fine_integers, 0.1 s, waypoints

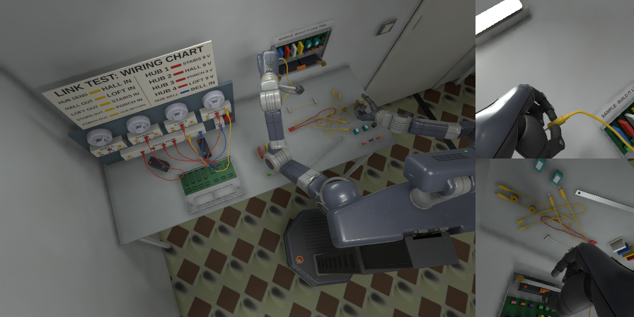R 564 -70 281, 97 26 0, -7 25 -97, 15, tips 15 25 124, 15 68 125, 7 43 75, -10 40 66, -21 39 60. L 636 355 541, 71 -7 -70, -70 7 -71, 0, tips 18 -35 106, 19 -56 108, 7 -45 62, -10 -43 56, -22 -42 51. Base. Camera -113 537 1474, 36 -1 -93, -11 -99 -3
56402,-6978,28120,-11550,11570,-8154,1547,1494,2520,12433,1507,6810,12512,653,4325,7465,-987,3980,6632,-2111,3900,5982,63640,35494,54054,-16780,18551,-7758,0,1788,-3530,10617,1894,-5552,10798,663,-4495,6248,-1033,-4298,5584,-2206,-4217,5059,0,0,0

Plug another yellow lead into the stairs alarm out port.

56345,-6966,28123,-11530,11613,-8151,1574,1514,2490,12409,1540,6846,12495,648,4324,7475,-992,4010,6650,-2079,3896,5852,63628,35488,54085,-16736,18518,-7764,0,1966,-4741,10066,2156,-4265,9813,664,-4497,6240,-1070,-4247,5566,-2103,-4039,5210,5,-52,-3
